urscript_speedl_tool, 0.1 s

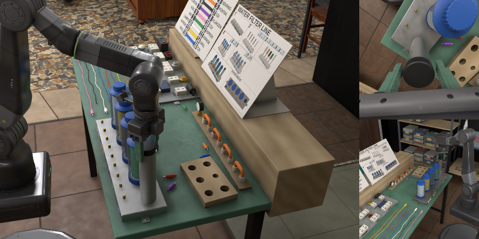R -74 739 936, 0 100 0, 52 0 86, 59. Base. Camera 957, 1 56 83, 100 -2 0

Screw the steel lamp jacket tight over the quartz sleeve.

speedl(in_tool([0.000, 0.000, 0.000, 0.00, 0.01, -0.12]), a=5)
rq_move(118)
set_base([0.000, 0.000, 0.00])
